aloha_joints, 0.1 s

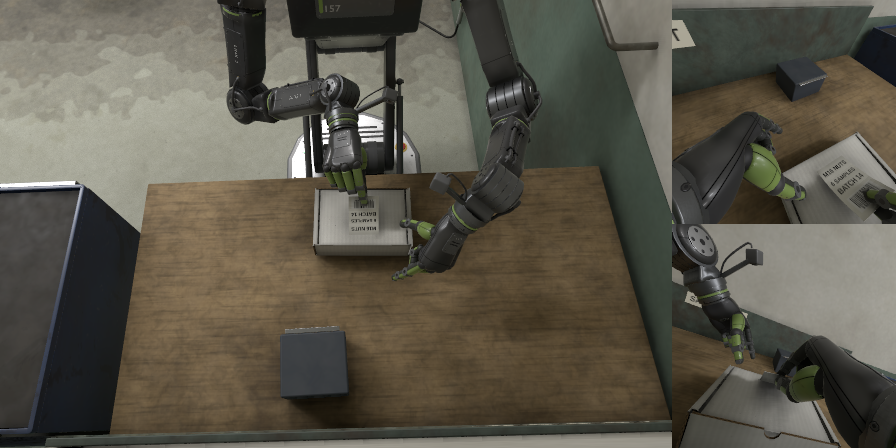R joints 20 10 -52 124 -38 -73 65, 484 1 956, 69 22 -69, 73 -18 66, 0, tips 16 43 123, 18 53 125, 6 45 63, -10 43 56, -22 42 51. L joints 53 20 -30 76 62 -79 33, 589 71 936, -28 -57 -77, -96 20 20, 62, tips 15 6 124, 15 -100 126, 7 -43 75, -10 -40 66, -22 -39 60. Torso joints 395. Base. Camera 888 -31 1774, -39 -3 -92, 2 100 -4
[0.930, 0.344, -0.531, 1.326, 1.089, -1.384, 0.569, 0.65, 0.015, 0.006, 0.124, 0.015, -0.100, 0.126, 0.007, -0.043, 0.075, -0.010, -0.040, 0.066, -0.022, -0.039, 0.060, 0.357, 0.181, -0.901, 2.156, -0.662, -1.271, 1.143, 0.00, 0.016, 0.043, 0.123, 0.018, 0.053, 0.125, 0.006, 0.045, 0.063, -0.010, 0.043, 0.056, -0.022, 0.042, 0.051, 0.395, 0.000, 0.000, 0.000]

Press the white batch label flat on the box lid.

[0.928, 0.341, -0.533, 1.331, 1.086, -1.383, 0.575, 0.65, 0.015, 0.006, 0.124, 0.015, -0.100, 0.126, 0.007, -0.043, 0.074, -0.010, -0.040, 0.066, -0.021, -0.039, 0.060, 0.384, 0.166, -0.894, 2.161, -0.584, -1.355, 1.110, 0.00, 0.019, 0.053, 0.119, 0.019, 0.040, 0.120, 0.006, 0.045, 0.063, -0.010, 0.042, 0.056, -0.021, 0.042, 0.051, 0.395, 0.000, 0.000, 0.000]
